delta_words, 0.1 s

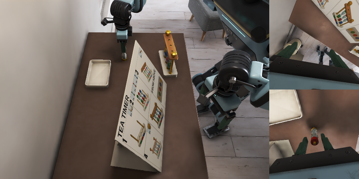R -63 715 800, 0 100 1, 1 -1 100, 46. L 249 602 355, 0 100 0, -33 0 94, 110. Base. Camera 809, -1 80 59, 100 1 0

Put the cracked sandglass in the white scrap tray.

R down 1 close 27 L right 0 B500500500
